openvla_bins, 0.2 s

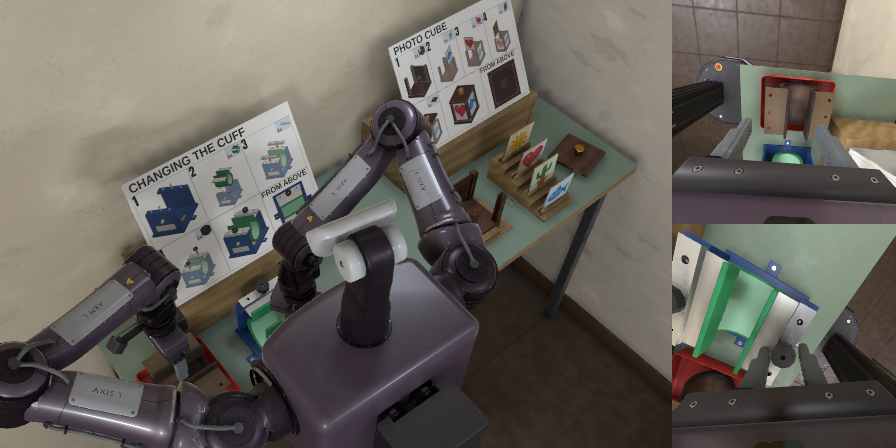R -77 221 1674, -2 64 77, 95 25 -18, 36. L -316 253 1485, -2 64 77, -63 -61 49, 80. Base. Camera 1572, 2 -64 -77

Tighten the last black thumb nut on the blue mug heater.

128 128 128 128 125 124 34 128 128 128 128 128 128 185 128 128 128
